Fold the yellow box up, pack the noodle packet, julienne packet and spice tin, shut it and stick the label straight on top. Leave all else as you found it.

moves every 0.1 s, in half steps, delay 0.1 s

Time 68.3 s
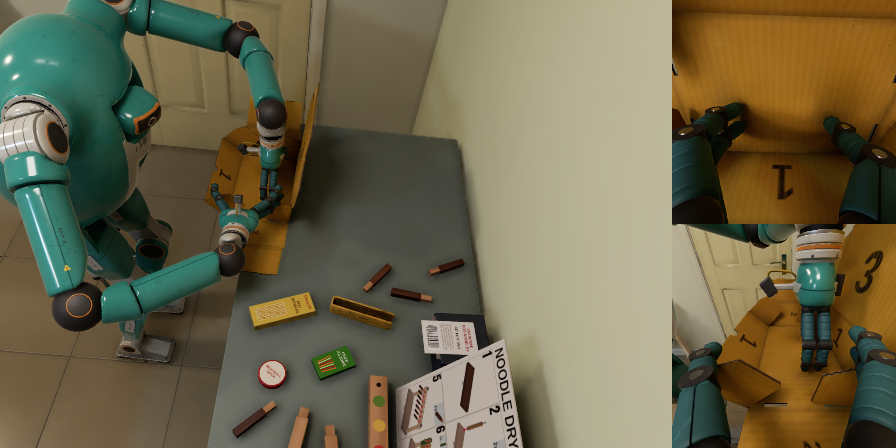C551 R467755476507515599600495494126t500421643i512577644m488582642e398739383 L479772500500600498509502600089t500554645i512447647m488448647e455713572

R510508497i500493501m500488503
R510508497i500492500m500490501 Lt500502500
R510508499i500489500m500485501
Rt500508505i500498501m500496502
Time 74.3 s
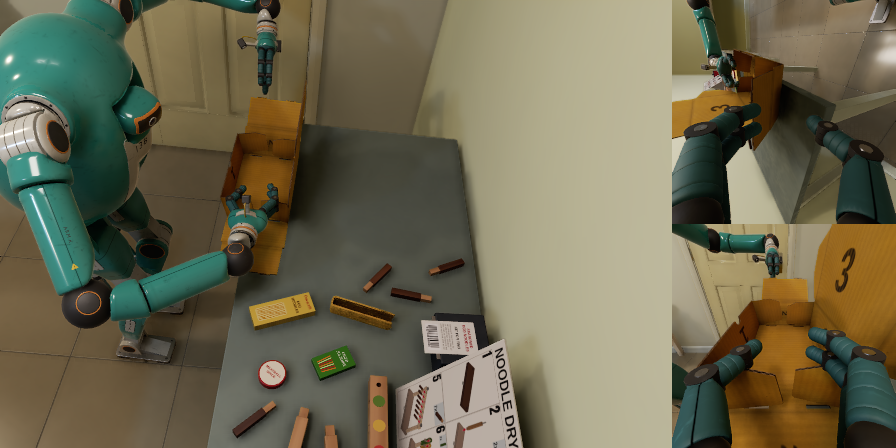C551 R472756477509516598599492492049t500467645i512534647m488532647e401741385 L469750576503553415498585553050t500534646i512467647m488467646e395717642

hold
hold
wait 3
L504500498
hold
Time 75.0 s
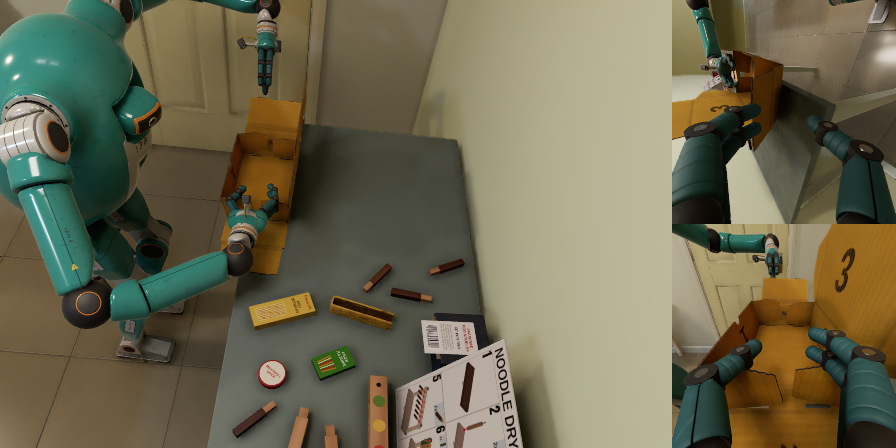C551 R472756477509516598599492492049t500467645i512534647m488532647e401741385 L469750575503553415498585553050t500534646i512467647m488467646e395717642

L504500500
hold
hold
R500528498 L495538489498496500500
R502528498500500500500 L489572477498494500500
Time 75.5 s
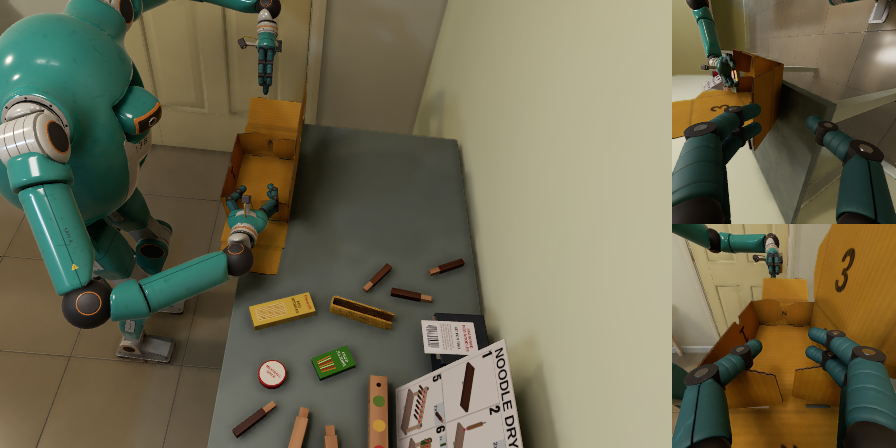C551 R472756477509516598599492492049t500467645i512534647m488532647e401741385 L469750575504553415498585553050t500534646i512467647m488467646e395717642

L489566459494496501500
R502528498500502500500 L496538442486498500500
L499512438478504498500
L501494439472510499500e515546474
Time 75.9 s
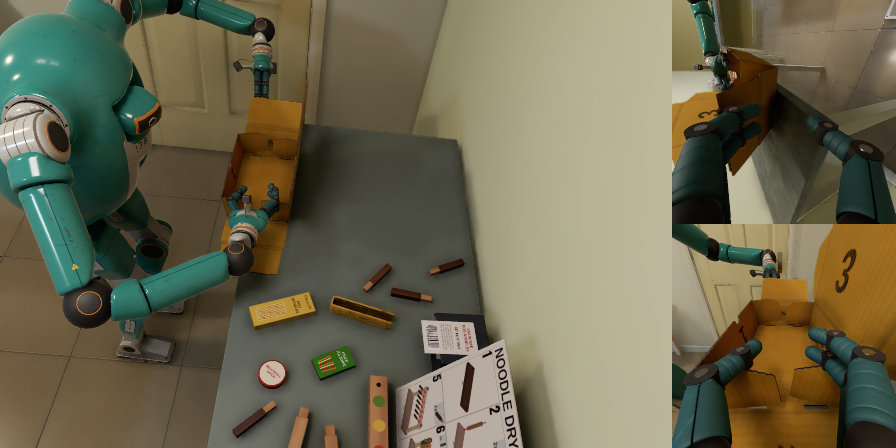C551 R473756477510516598599490492049t500467645i512534647m488532647e402741386 L467762565505546411497589546050t500534646i512467647m488467646e393727639

L501486437470512499500
L503482433472510499500
R500528496 L500480432476510501500
L500480432480510502500
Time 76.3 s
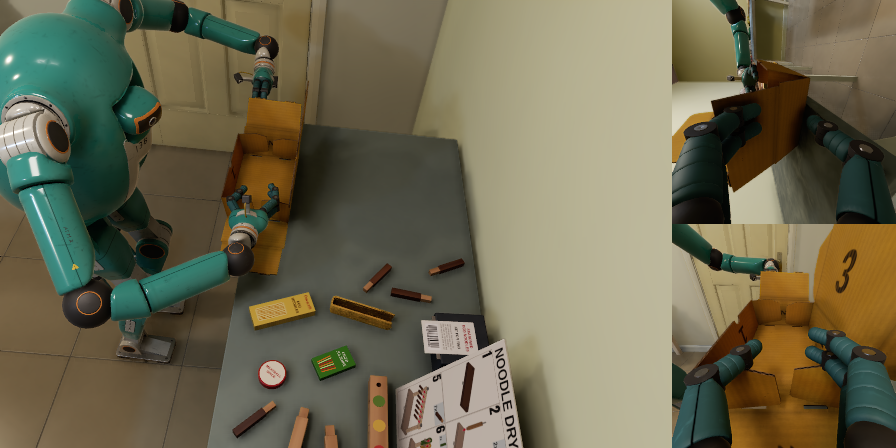C551 R473756477510516598599490492049t500467645i512534647m488532647e401741386 L467758550498525403500597525050t500534646i512467647m488467646e397737633

L499486436482508502500
L500490444486504502500e515522476
L499490456496500500500
R500528496500500502500 L500492466506500499500
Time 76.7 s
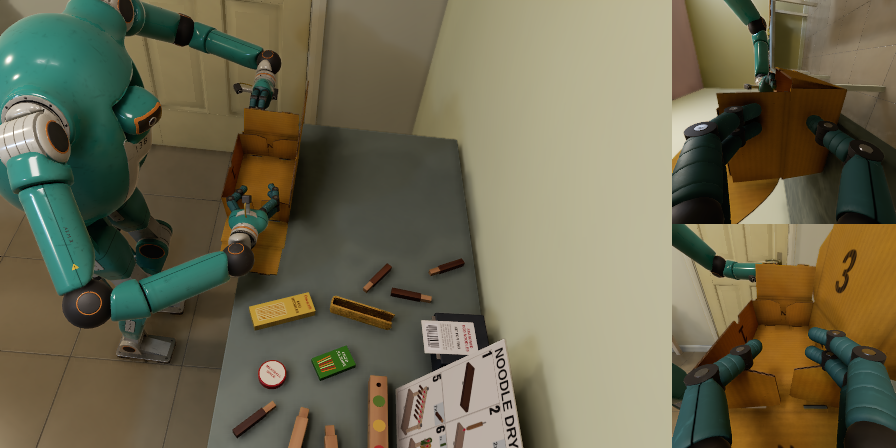C551 R473756477510516598599490492049t500467645i512534647m488532647e401741386 L466754537493514401500599514050t500534646i512467647m488467646e402744626

L500498482506500499500
R500528498 Li500499500
L502502498
hold
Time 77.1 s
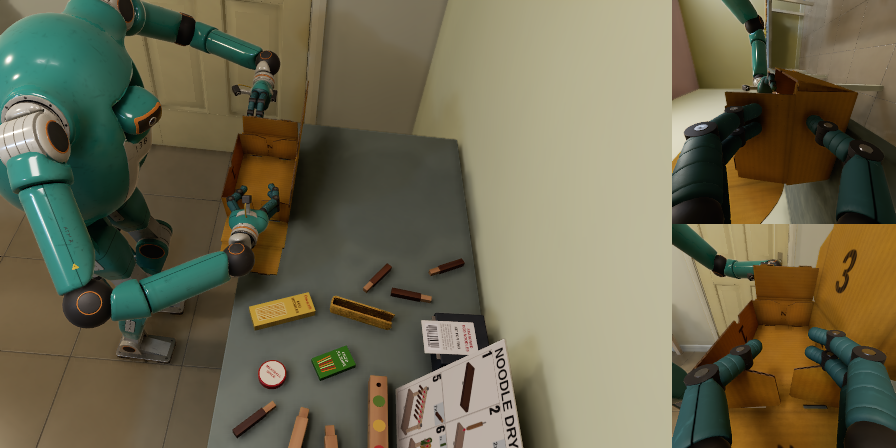C551 R473756477509516598599490492049t500467645i512534647m488531647e402741386 L465753534493517402501599517049t500534646i512468647m488467646e403744626

hold
hold
L501500494516500498500i500498500
L501496490532500498500t500497500i500502500m500503500
L501496490538500498500t500495499i500504500
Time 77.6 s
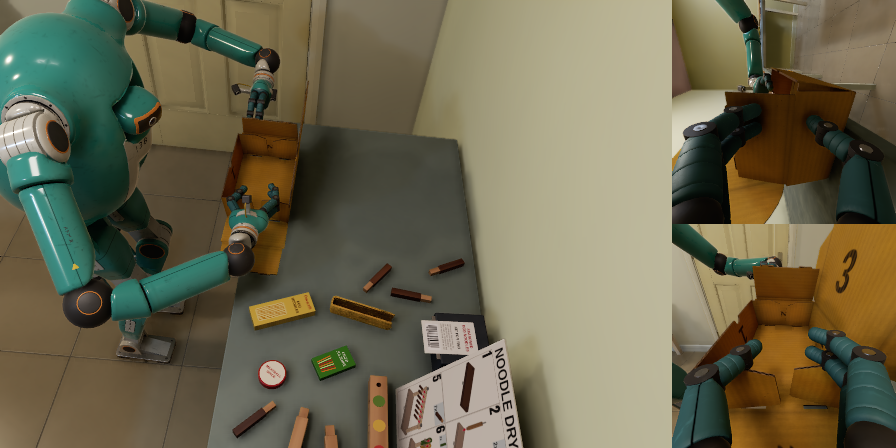C551 R473756477509516598599490492049t500467645i512534647m488531647e402741386 L465753534493525403502597525049t500534646i512467646m488467646e404742626

L501498488536500498500t500489498i500508499m500507499
L501502488536500498500t500483496i500513498m500512498
L503506490538500498500t500488497e541444507
L503508492538500498500t500487496i500514497m500513497e542446501
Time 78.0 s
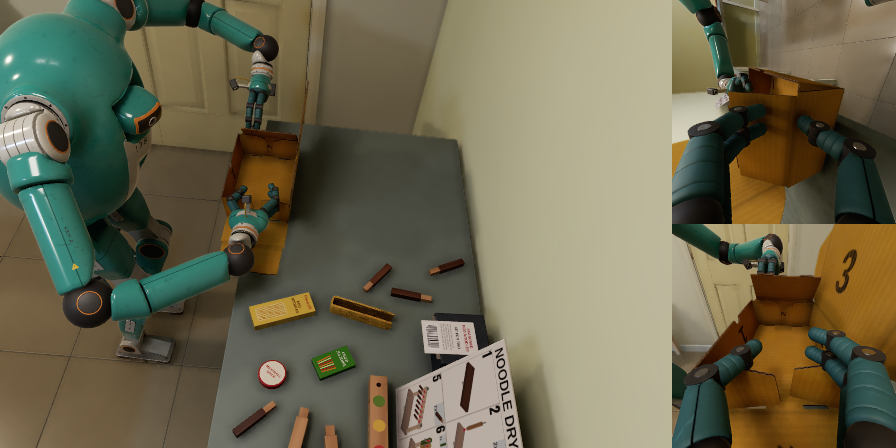C551 R473756477509516598599490492049t500467645i512534647m488531647e402741386 L465753532494550414503586550028t500520643i512475645m488475645e411730630

L503510492536500498500t500495499i500508499m500506499e542456493
L501510492536500498500t500500501i500504500m500502501
L501510490538500498500t500503502i500501501m500499502
L501512492538500500500i500502501
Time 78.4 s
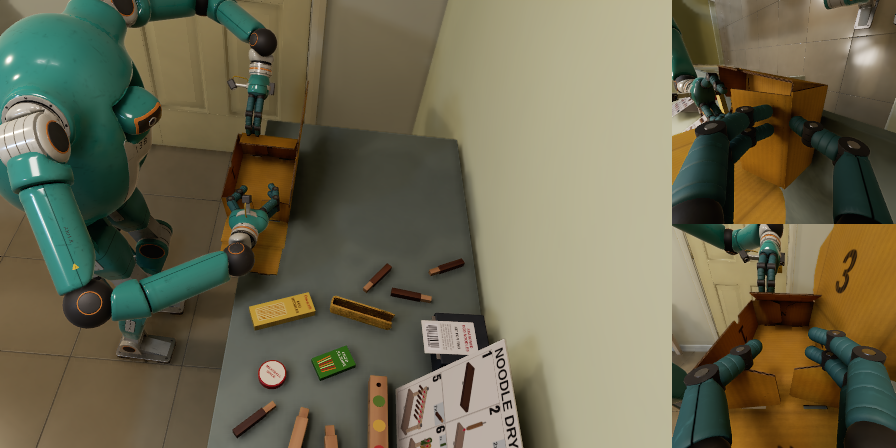C551 R473756477509516598599490492049t500467645i512534647m488531647e402741386 L465755531495572431505569572018t500515642i512480645m488481644e420720630

L501512492536500500500i500503500m500500501
L501512492536500498500t500500501m500501501
L503512494538502498500
L503516494538500500500
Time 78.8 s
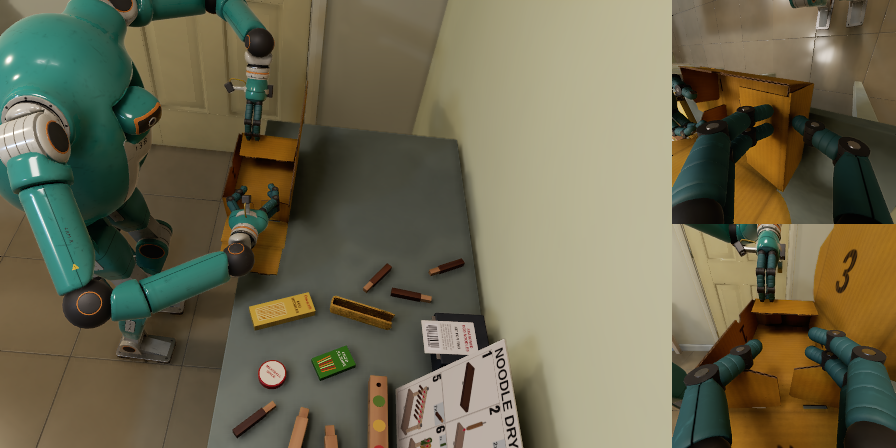C551 R473756477509516598599489492049t500467645i512534647m488531647e402741386 L465756530497588453506547588020t500517644i512480645m488481645e430714624

L503520494538500500500
L502520496536500500500t500503501i500500501m500499501
L502516496530500499500t500507501i500495501m500495501
L501518494522500500500t500510501i500493501m500493501
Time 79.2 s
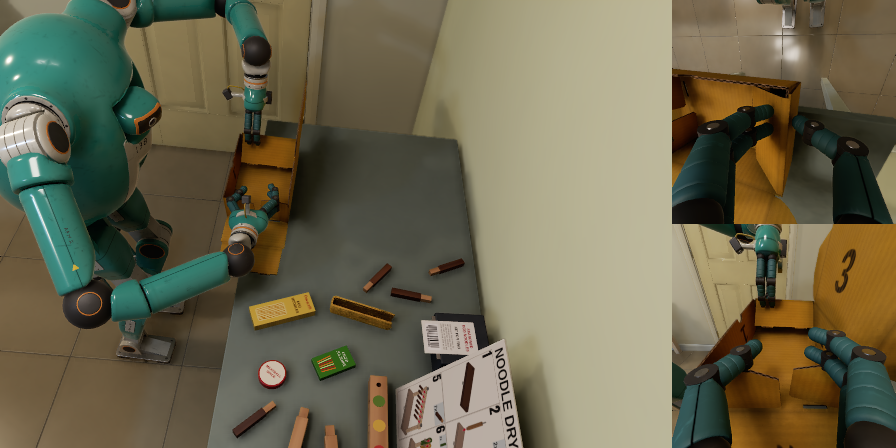C551 R473756477509516598599489492048t500467645i512534647m488531647e402741386 L465758530498597474506526596019t500518644i512481645m488481646e439710614

L499520492514500502500i500493501m500494501
L499524492510500501500i500495501m500495501
L499528492510502501500
L501532492510502501500
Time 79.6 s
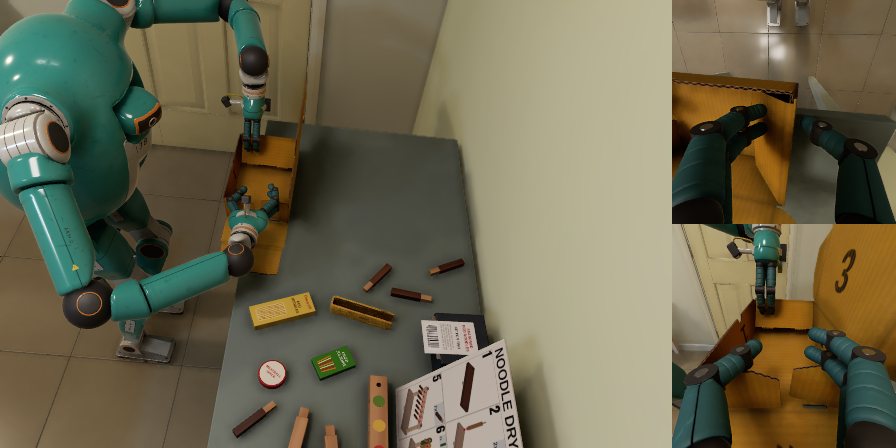C551 R473756477509516598599489492048t500467645i512534647m488531647e401741386 L465762528500599487506513599037t500527645i512473646m488473647e444710608

L501536494510500501500t500496500i500499500
L500536498508500501500m500501500
L498534500508500503500t500496500
L500522502506500501500t500496500
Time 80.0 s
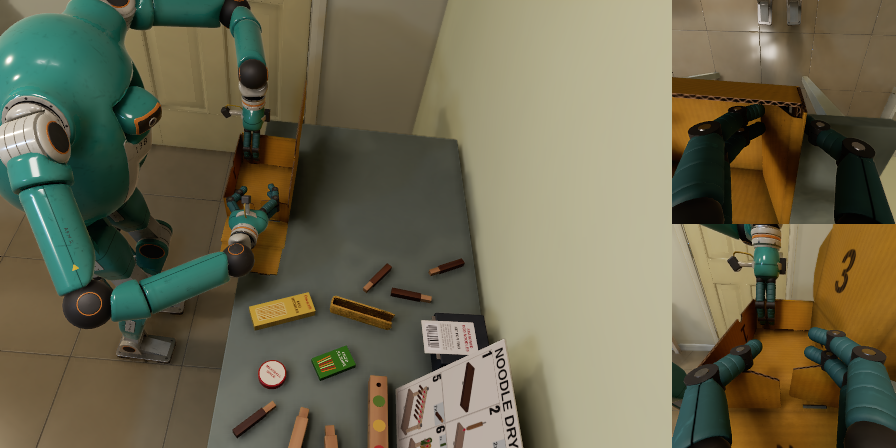C551 R473756477509516598599489492048t500467645i512534647m488531647e401741386 L465768528500600493507507600036t500525645i512471647m488472647e445713604

L502510504504500500500t500496500
L503506506t500496500
L503504506t500494498i500506499m500507499
L503504506t500486494i500513497m500514496
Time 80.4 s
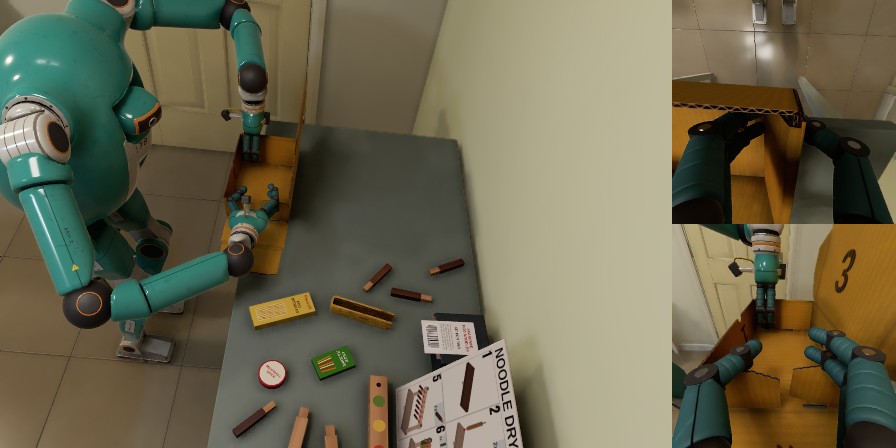C551 R473756477509516598599489492048t500467645i512534647m488531647e401741386 L465770529500600496506504600031t500520645i512471647m488472647e446713603

L503502506t500480491i500518495m500519494
Lt500484492
Lt500483493i500516496m500518495
Lt500484493
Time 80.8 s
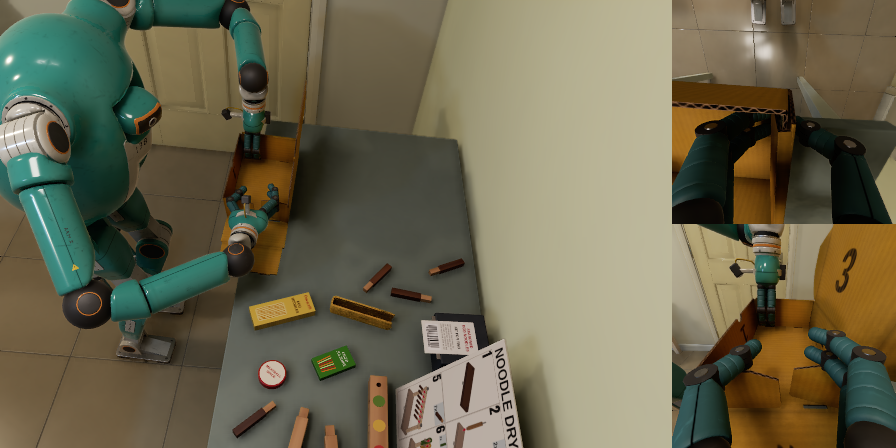C551 R473756477509516598599489492049t500466645i512534647m488531647e401741386 L465771530500600496506504600015t500512642i512480645m488480645e445713604

Lt500485494i500510497
Lt500486494i500509497m500510497
Li500510497m500512497
L502500496t500486493i500511496m500512496
Lt500485493i500512496m500513495
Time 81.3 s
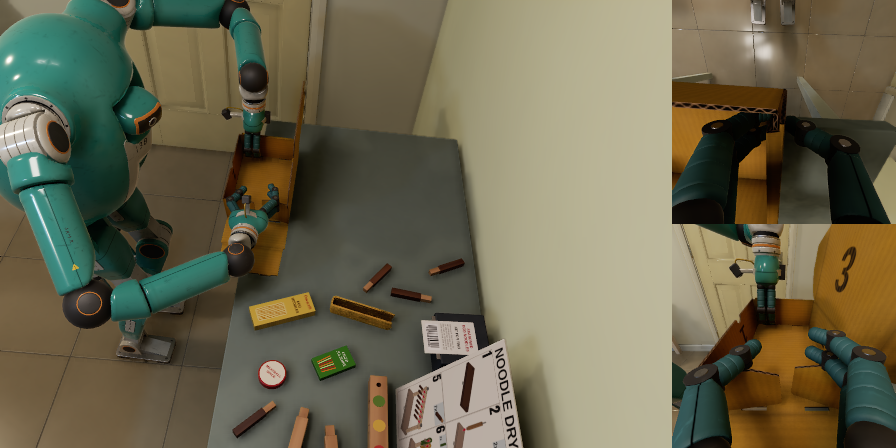C551 R473756477509516598599490492049t500466645i512534647m488531647e401741386 L465771530500600496506504600004t500508642i512487644m488487645e445713604

Lm500513495
Lt500484492
hold
hold
L502500498
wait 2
L502504498t500492497i500506498m500507498
L502506498t500500499i500501500m500501500
Lt500501500i500499500m500499500
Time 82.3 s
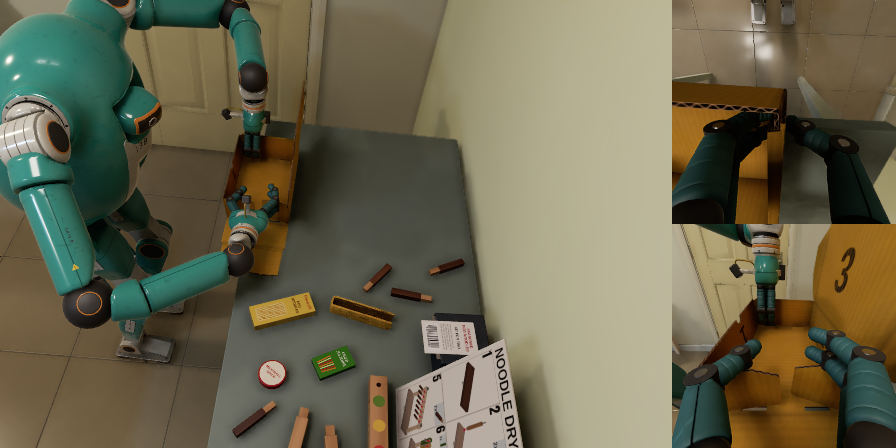C551 R473756477509516598599490492049t500466645i512534647m488531647e401741386 L465771530500600496506504600005t500508643i512486645m488486645e445714604

L502500498t500502500i500497500m500497500
L502488498t500503500i500496500m500496500
L502468498t500503500i500496500m500496500
L506440499i500499500m500499500
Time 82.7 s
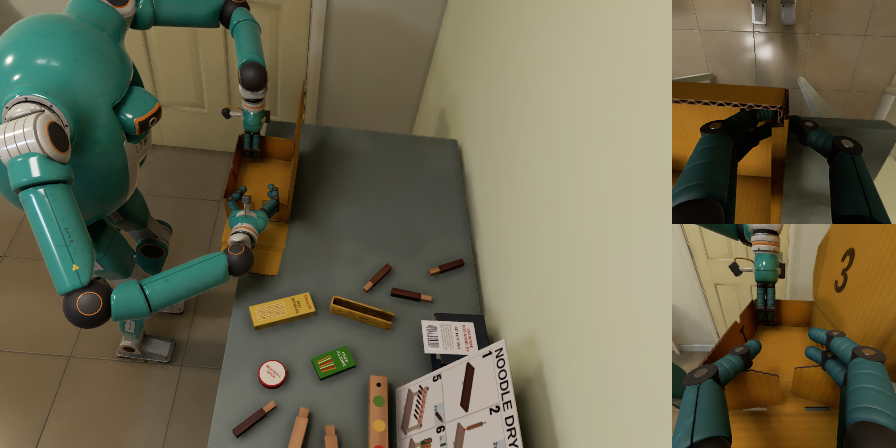C551 R473756477509516598599490492049t500466645i512534647m488531647e401741386 L465770530500600496506504600010t500511643i512484645m488484645e445713604

L510420501502500502500i500501500
L522420502t500505501i500500501m500499500
L536436502502500502500t500507502i500498501m500498501
L551470508504502500500t500507502
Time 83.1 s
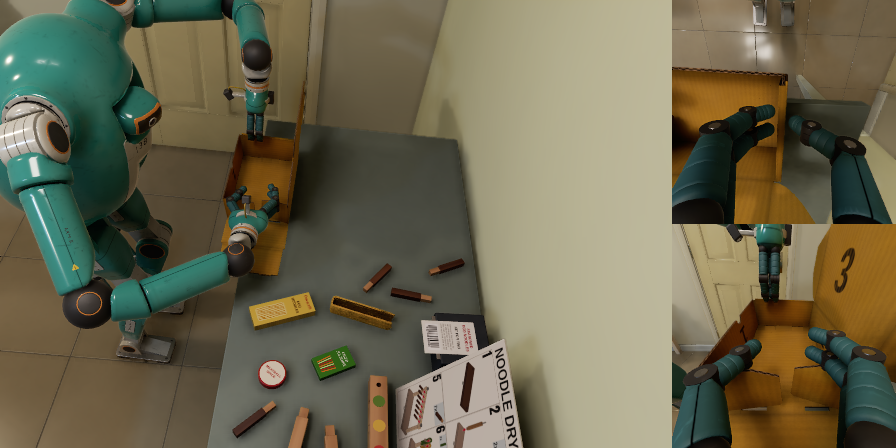C551 R473756477509516598599490492049t500466645i512534647m488531647e402741386 L468752530499600497507503600016t500515644i512482646m488482646e447705603

L556500512506502499500i500498501m500498501
L541516509t500503501
L523522506502500500500i500499500
L508526501i500499500
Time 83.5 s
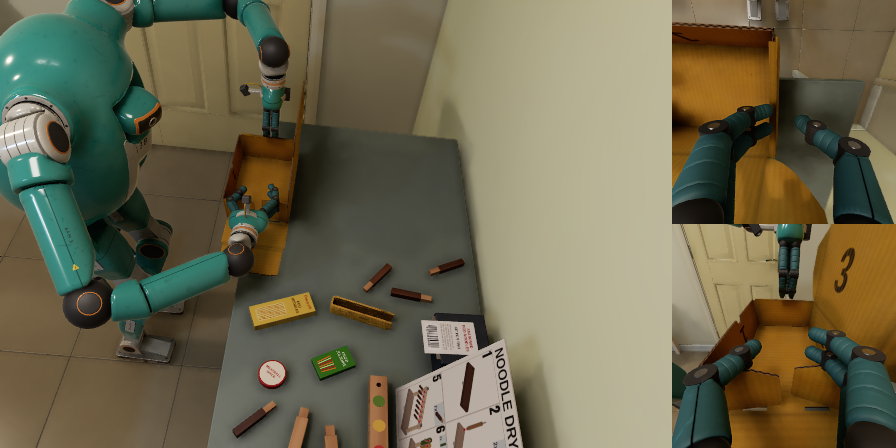C551 R473756477509516598599490492049t500466645i512534647m488531647e402741386 L478752532499600500507500600024t500521645i512480647m488480647e449702601

L502526500
L502524502m500498501
Li500497502
Li500496502m500496502
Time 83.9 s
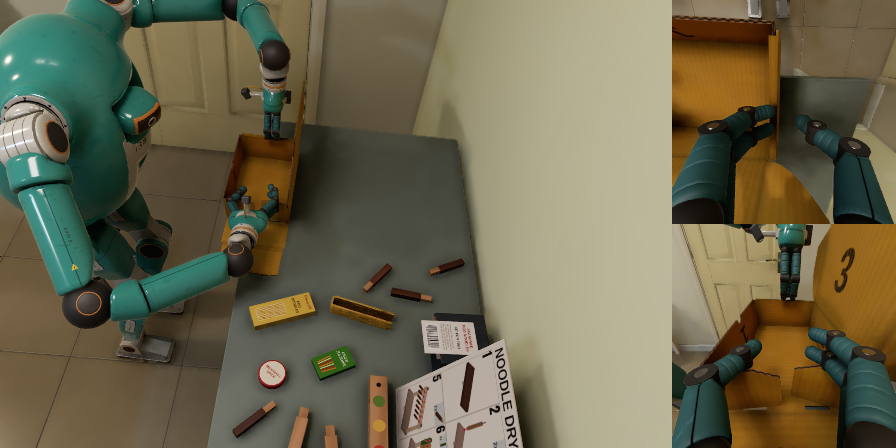C551 R473756477510516598599490492049t500467645i512534647m488531647e401741386 L478754532500600499508501600022t500521646i512482645m488482645e449704601

L500520504i500495503
Lm500495503
Li500494503m500495503
Lm500494503
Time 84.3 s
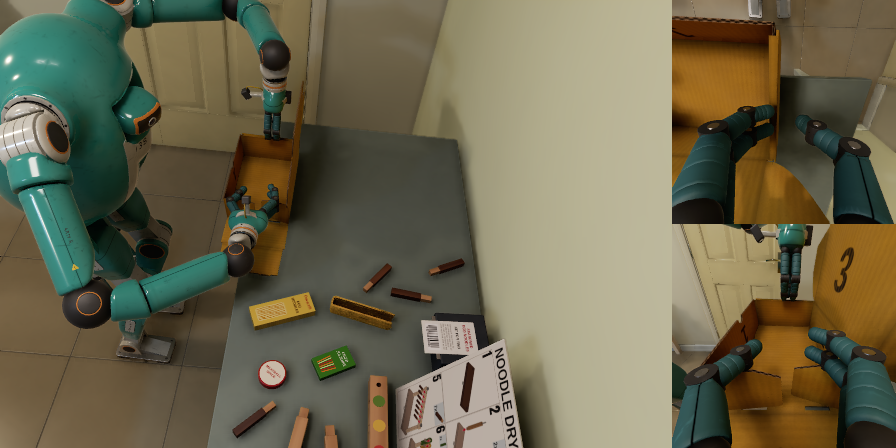C551 R473756477509516598599490492048t500467645i512534647m488531647e402741386 L478754532500600498508502600023t500522646i512481645m488481645e449704601

Li500494503m500494503
Rt500496500m500504500 L500514500t500505500i500488503m500488503
R502520504t500495500i500501500m500505500 L500492484t500507500i500485503m500486503
R503514508t500494500i500503500m500507500 L500470462i500484503m500487501
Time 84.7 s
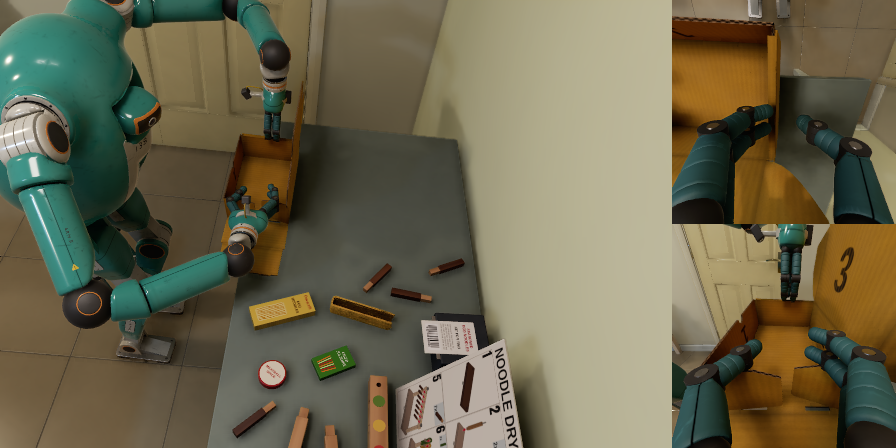C551 R473756477509516598599490492049t500467645i512534647m488531647e402741386 L478754532500600499507501600031t500524646i512477647m488475648e449704601

R501506508t500494500i500504500m500508500 L500466432i500497500m500499499
R498496502t500494500 L498486410i500504499m500504499
R494484487m500507500 L498502406i500506498m500505499
R488474465t500504500i500495500m500497500 L497514420m500503499
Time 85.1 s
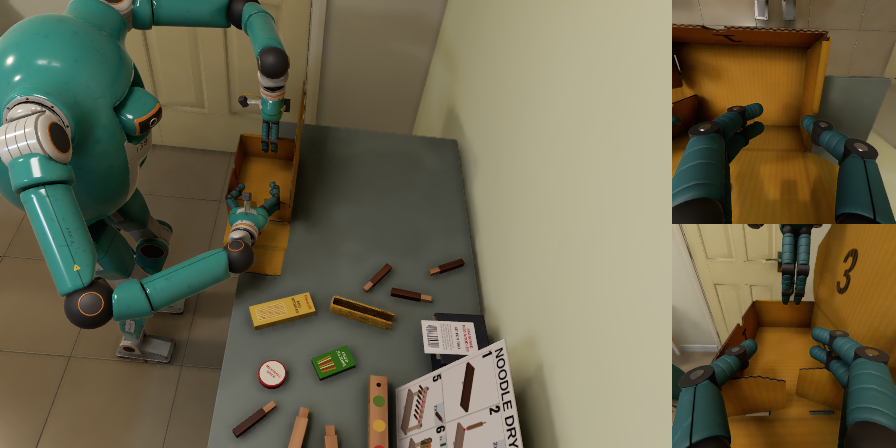C551 R473755478509516598599490492060t500461645i512538647m488538646e402741386 L478749516499600500507500600041t500528646i512470648m488471647e454702588

R479478440500500500500t500510499i500493499m500492499e466472468 L496546450e505516455
R476488426497498492500t500504500i500496500m500496500e460470466 L498578478
R480504430489492475500t500506500i500495500m500495500 L499592494
R483518438483488460500t500499501i500500501m500500501 L500588500
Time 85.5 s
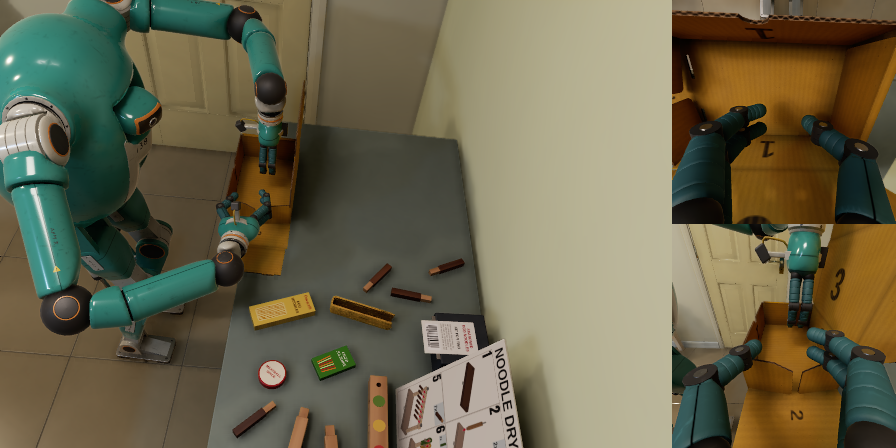C551 R468750465509518598599485493049t500466645i512533646m488533646e395735379 L477760506500600500507500600038t500528646i512473646m488473647e456705578

R485524441481486454500i500501500 L500564502
R486524443479486454500 L498538502
R486522443479486454500i500501500 L498528500
R484524443481486454500e472486485 L498524500
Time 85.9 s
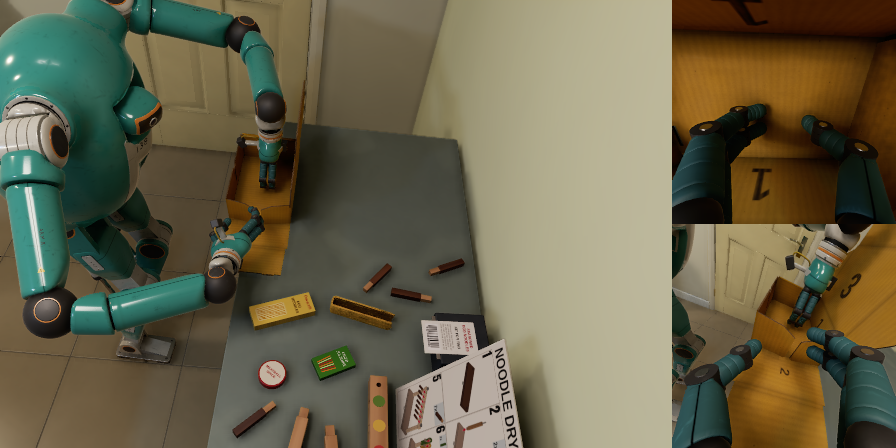C551 R465755452508530595587452508050t500466646i512533647m488533647e389733376 L477772506500600500507500600038t500529646i512473646m488473646e454713577

R486526443481486452500e470486485 L498524502
R488524445479486452500 Lt500499500i500499501
R488522445479486452500 L498524502m500500501
R486522445479486454500 Lt500496499i500502500m500502500
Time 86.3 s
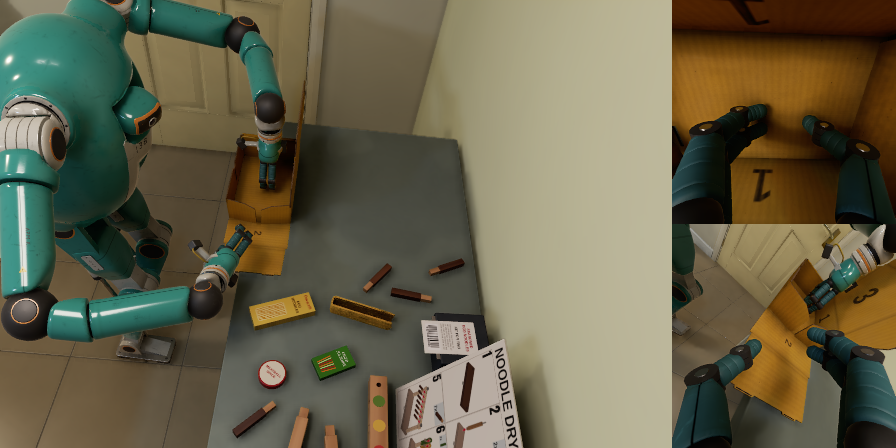C551 R461760439511542590563427527050t500466646i512533647m488533647e383730373 L477772506500600500507500600038t500529645i512474646m488474646e454713577

R488522443481488454500 Lt500493499i500504500m500504500
R488520443481488452500 Lt500492499
R486520445481486454500 Lt500491498i500505499m500505499
R489518453481488460500e463496496
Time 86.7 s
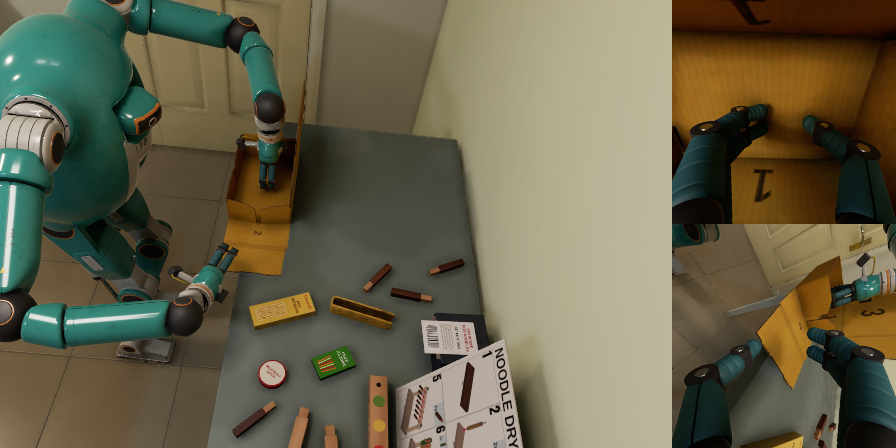C551 R458764426519550584530415544050t500466646i512533647m488533647e374729371 L477772506500600500507500600037t500529645i512475646m488475646e454713577

R495512472489494475500 Lt500493499i500504500m500504500
Lt500496500i500502500m500502500
Lt500498501i500501501m500502501
Lm500501501
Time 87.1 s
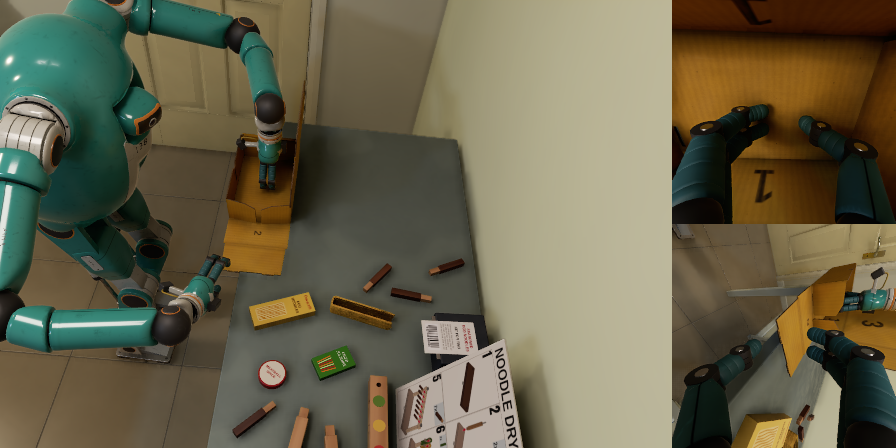C551 R456766421523553582515415551050t500466646i512533647m488533647e368729371 L477772506500600499508501600032t500525644i512476645m488476645e454714577

Lt500500501i500501501m500500501
Li500500501
Lt500501501i500499501m500499501
Lt500502501
R502502500
Li500498501m500498501
R500502502
hold
R502502500 Lt500503501
hold
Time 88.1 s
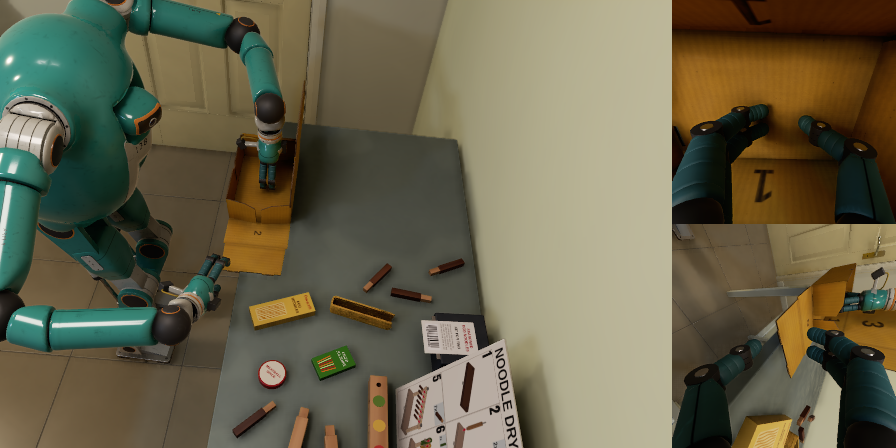C551 R456767421523553582515415550050t500466646i512533647m488533647e368729371 L477772506500600499508501600032t500525644i512475645m488476645e454714577

R500528500 L499524506
R496570500502498500500 L499526506
R494594503504496498500 L498528504
R495596507504496498500
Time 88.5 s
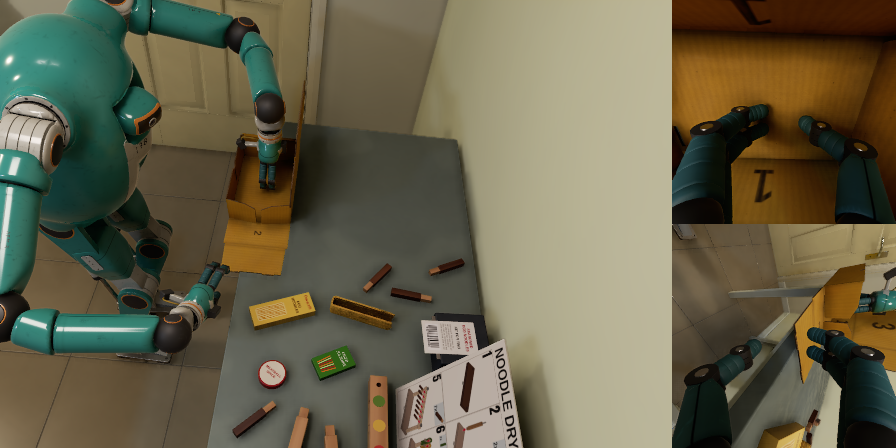C551 R455777421522552583514414550050t500466646i512533647m488533647e368733373 L477772506500600499507501600032t500525644i512475645m488476645e454714577

R498580520e507538525
R502556538500500500500e506526519 Lt500501501i500498501m500498501
R506520536 Li500499501
R505486524502500500500 Lm500499501
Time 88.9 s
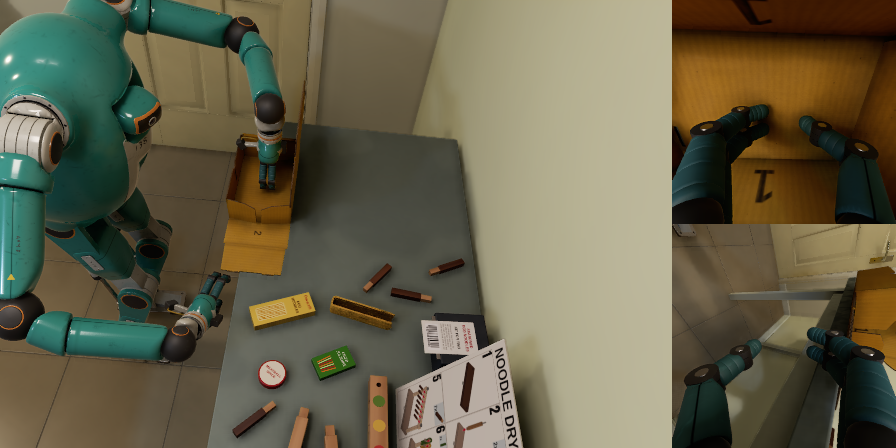C551 R454792427522550584513413548050t500466646i512533647m488533647e370743379 L477772506500600499507501600032t500525644i512476645m488476645e454713577

R503460512504500500500
R503448506506500499500 Lt500500501
R503438508508500497500
R503432512510500497500
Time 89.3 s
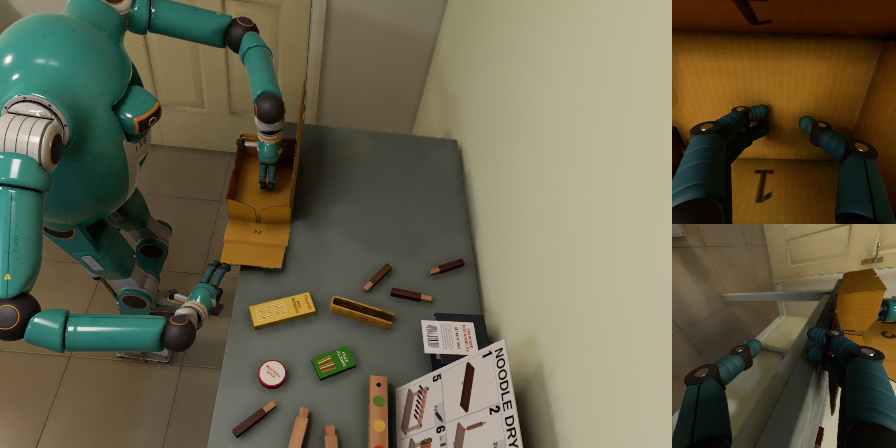C551 R455784429522548585512412546050t500466646i512533647m488533647e369741378 L477772506500600499507501600032t500525644i512476645m488476645e454713577

R506432519512496499500m500500499
R513434529512492499500e521490494
R521440540512488497500e534496498
R524450550512486499500m500502500e545506505
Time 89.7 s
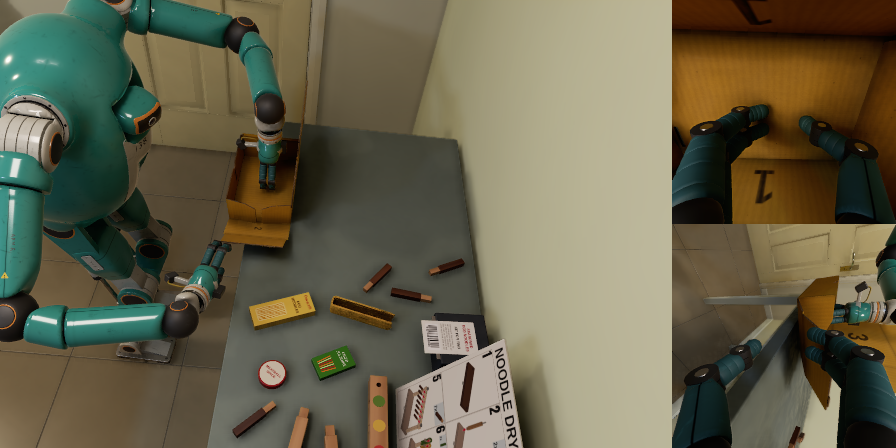C551 R456767435520540590509408539049t500466646i512533647m488531646e370739376 L477772506500600499507501600032t500525644i512476645m488476645e454713577

R527458557516486498500m500502500e552518516
R527468563520486498500
R524474568520486498500 Lt500501501
R514480571520488500500
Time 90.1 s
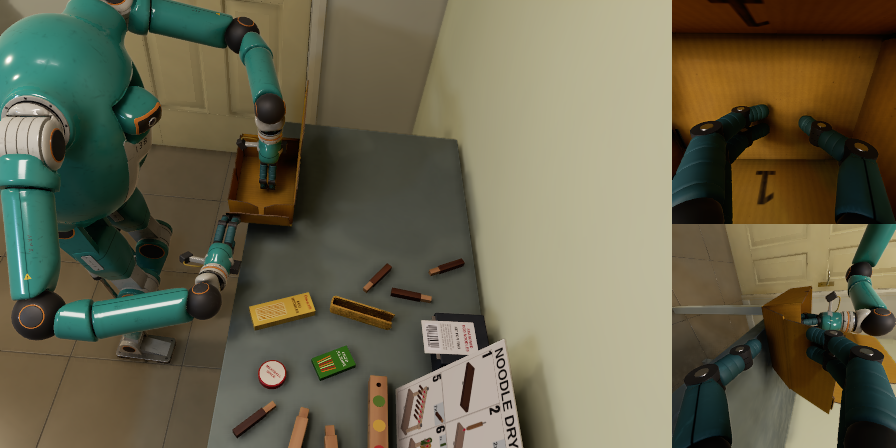C551 R461758448510527596503404527049t500466646i512532647m488533646e380742380 L478772506500600499507500600032t500525644i512476645m488476645e454713577

R510482567518492498500m500500501 Lm500498501
R507486560516496498500
R506492550i500502500
R504494540496500500500e514498500
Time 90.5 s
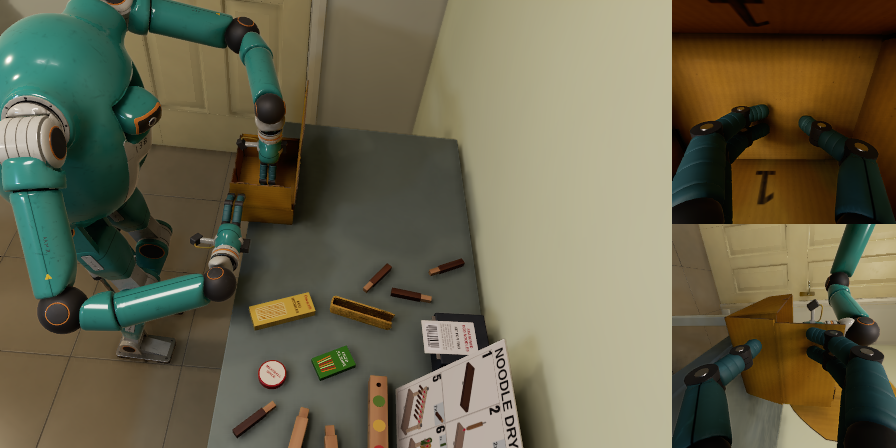C551 R463754462505515599501401515049t500466646i512532647m488533647e387750387 L478772506500600499507500600032t500525644i512476645m488476645e454713577

R503496524e511488493
R501498510496500500500e504494496
R502500502
Ri500499500
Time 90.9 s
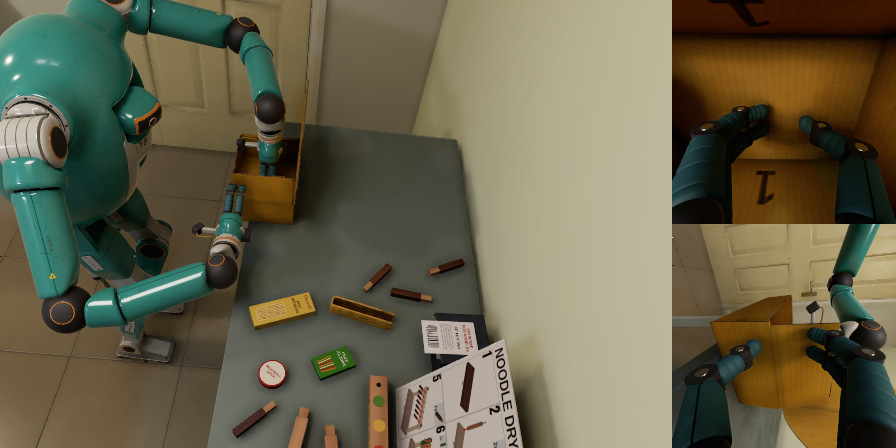C551 R463753467505518598501402518050t500466646i512533646m488533647e389749387 L478772506500600499507500600032t500525644i512476645m488476645e454713577

Ri500499500m500500499
hold
hold
R506502503490498501500
R511502511476498503500t500501500m500500501
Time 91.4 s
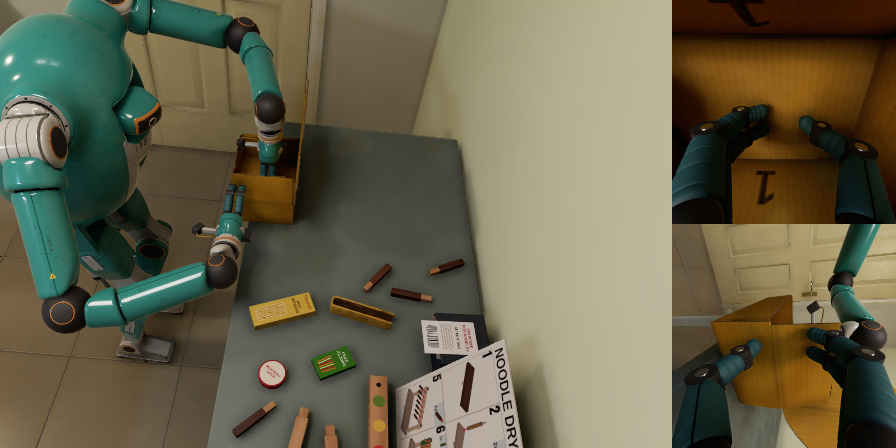C551 R463753466505518598501402518050t500466646i512533646m488533646e389749387 L478772506500600499507500600032t500525644i512476645m488476645e454713577

R514500515466498502500t500503499i500498500m500499500
R513502513464498500500t500509498i500494499m500494499
R511504511464498502500t500516496i500488498m500488498
R507506511462498502500t500517495i500485497m500486497
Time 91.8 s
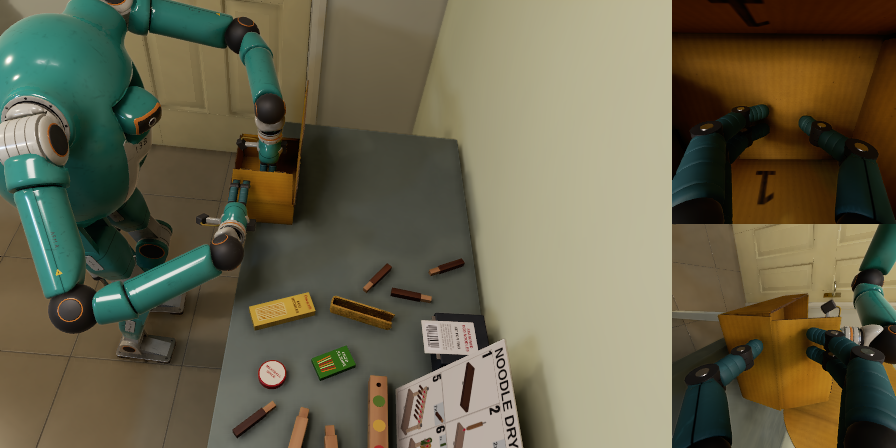C551 R465754468503536593501407536047t500468645i512532646m488533646e397741383 L478772506500600500507500600032t500525644i512476645m488476645e454713577

R503508510462500502500t500514496i500486497m500487497
R501510508462500502500t500510498i500489498m500488498
R501510508464500500500t500503501i500495500m500495500
R501512510464500500500t500496502i500500501m500501501
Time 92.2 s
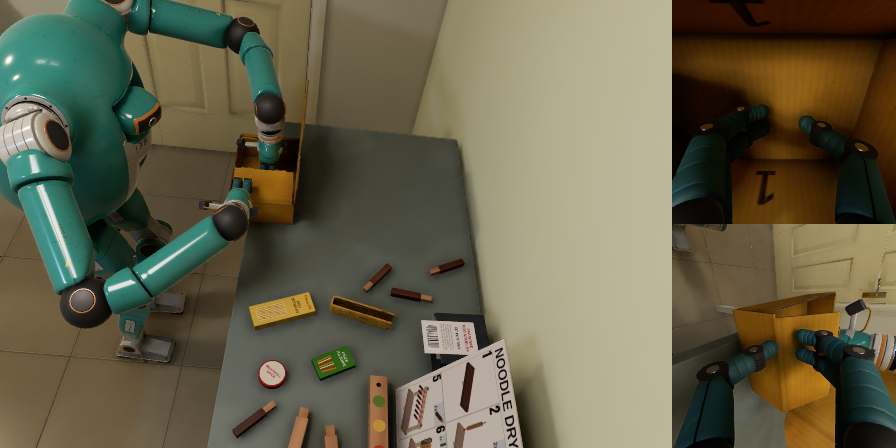C551 R466755470502560580502420560018t500485641i512520644m488520643e405731381 L478772506500600500507500600032t500525644i512476645m488476645e454713577

R501514510462498502500t500492503i500504502m500504502
R501514508462498502500
R501514508464500502500t500499501i500499501m500499501
R501512506464500502500
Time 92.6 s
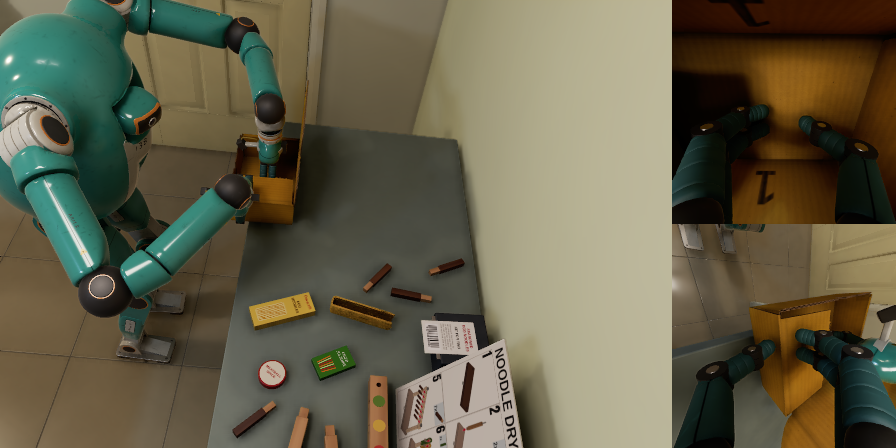C551 R466757471501580560502440580021t500482643i512520645m488521645e415723384 L478772506500600500507500600032t500525644i512476645m488476645e454713577

R501512506464500502500
R502508504478500500500t500501500
hold
R500508498 Lm500499501
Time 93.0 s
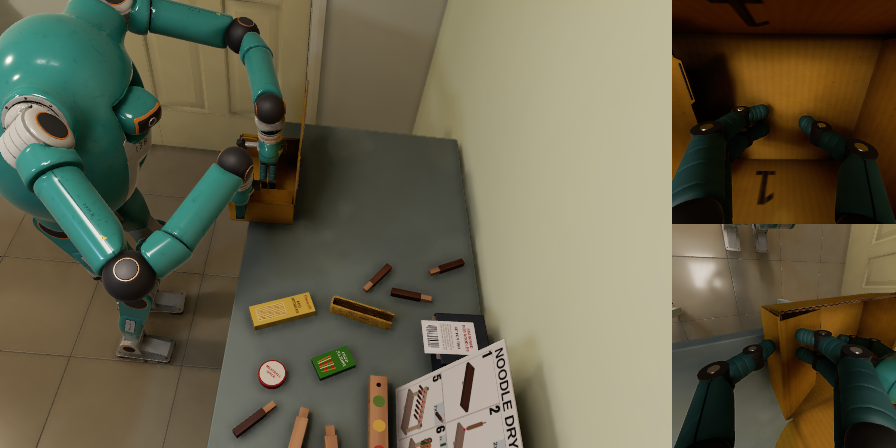C551 R466758471501592539503461592021t500482643i512520645m488520645e424719389 L478772506500600499507500600032t500525644i512476645m488476645e454713577

R500508498498498502500
hold
hold
R502502500500500500500 L502502500500500500500
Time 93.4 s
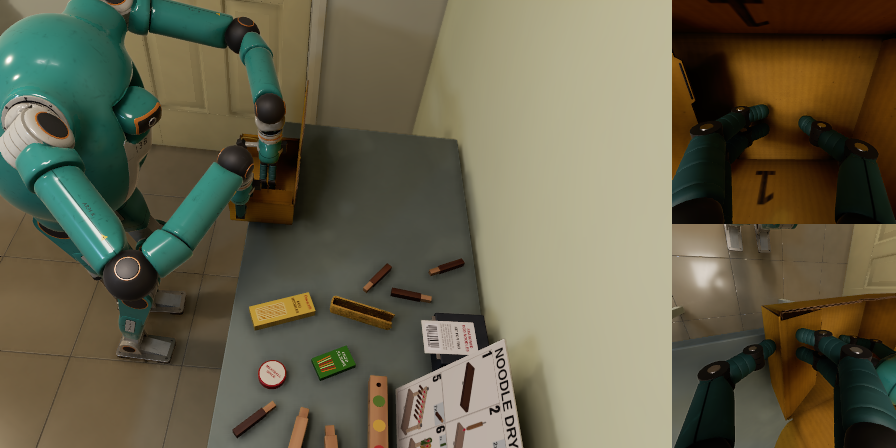C551 R466758471501593538502462593021t500482643i512521646m488521646e424719389 L478772506500600499507501600032t500525644i512476645m488476645e454713577

hold
R502502500
hold
hold
